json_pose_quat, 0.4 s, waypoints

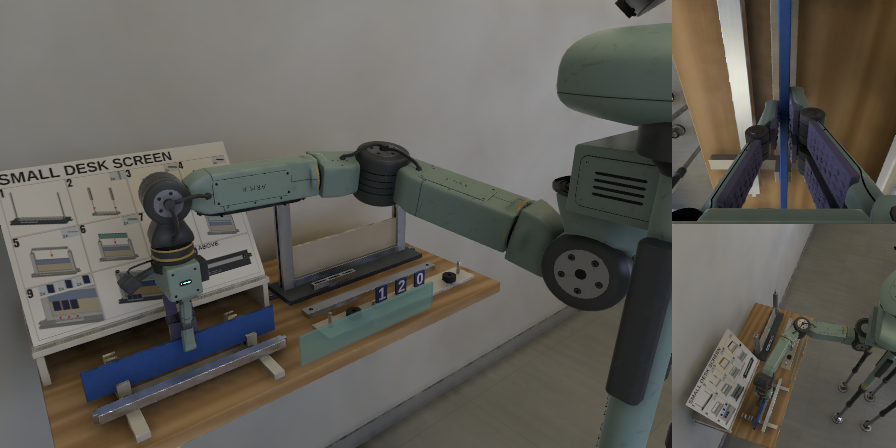R 652 446 866, 0 0 -100, 100 0 0, 7. Base. Camera -51 633 1310, 77 -54 -34, -59 -81 -3
{"arm": {"position": [0.652, 0.446, 0.866], "rotation": [0.000, 0.707, 0.707, 0.001], "gripper": 0.007}, "base": [0.000, 0.000, 0.000]}

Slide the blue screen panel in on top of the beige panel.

{"arm": {"position": [0.654, 0.422, 0.927], "gripper": 0.000}}
